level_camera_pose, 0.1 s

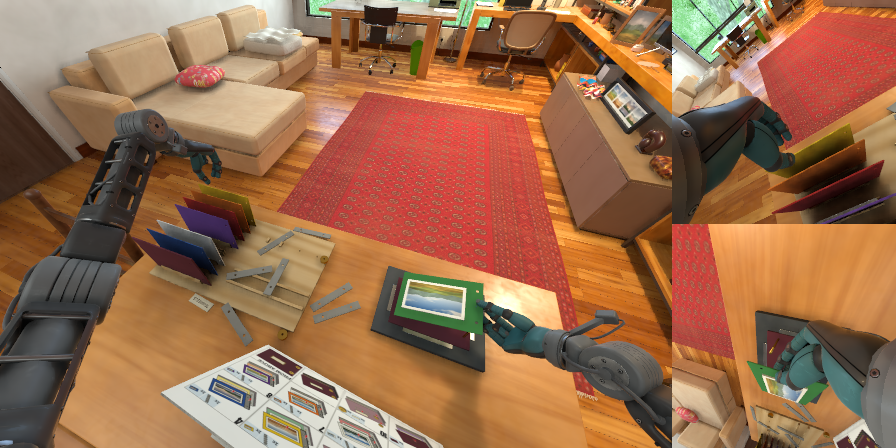R 334 561 244, -63 14 77, 15 99 -5, 0, tips 15 39 124, 23 50 125, 6 52 125, -10 42 56. L -375 475 610, -1 100 -4, -34 -4 -94, 20, tips 15 -29 124, 24 -64 126, 6 -64 125, -10 -41 66. Base. Camera 667, 0 75 66, 100 0 0
R583640311437514577515599495000t500500500i500500500m500500500r500500500 L406619403499600496466496406020t500500500i500500500m500500500r500500500 B500500500

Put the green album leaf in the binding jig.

R583640311437513577515599495000t502516494i499493497m499493496
